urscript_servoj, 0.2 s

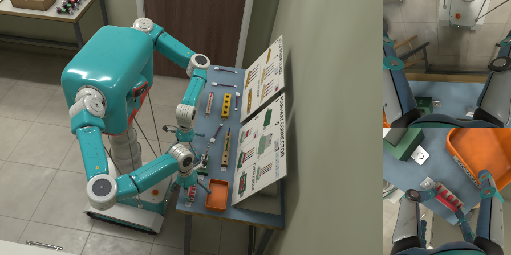R joints 47 67 -49 114 -112 83 -41, 449 -322 28, 18 0 -98, 9 -100 2, 50, tips 0 -32 122, 76 0 121, 0 32 123, -76 0 121. L joints 80 4 -75 81 -107 86 -127, 365 -100 9, 2 -3 -100, -78 63 -3, 126, tips 0 105 99, 104 0 100, 0 -104 100, -104 0 100. Torso joints 374. Base. Camera 597 -986 1136, -15 66 -73, 97 26 3
servoj([0.8254, 1.1749, -0.8559, 1.9957, -1.9587, 1.4560, -0.7204]) # right
rq_move(154) # right
set_thumb([0.000, -0.032, 0.122]) # right
set_index([0.076, 0.000, 0.121]) # right
set_middle([0.000, 0.032, 0.123]) # right
set_ring([-0.076, 0.000, 0.121]) # right
servoj([1.4020, 0.0655, -1.3123, 1.4121, -1.8633, 1.5065, -2.2214]) # left
rq_move(0) # left
set_thumb([0.000, 0.105, 0.099]) # left
set_index([0.104, 0.000, 0.100]) # left
set_middle([0.000, -0.104, 0.100]) # left
set_ring([-0.104, 0.000, 0.100]) # left
set_torso([0.374])
set_base([0.000, 0.000, 0.0000])

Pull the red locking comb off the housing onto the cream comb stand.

servoj([0.8259, 1.1733, -0.8564, 1.9911, -1.9583, 1.4553, -0.7235]) # right
rq_move(184) # right
set_thumb([0.000, -0.010, 0.114]) # right
set_index([0.076, 0.000, 0.122]) # right
set_middle([0.000, -0.007, 0.103]) # right
servoj([1.4035, 0.0649, -1.3059, 1.3884, -1.8602, 1.5088, -2.2182]) # left
set_index([0.105, 0.000, 0.099]) # left
set_middle([0.000, -0.116, 0.076]) # left
set_ring([-0.105, 0.000, 0.099]) # left
set_base([0.000, 0.000, 0.0001])
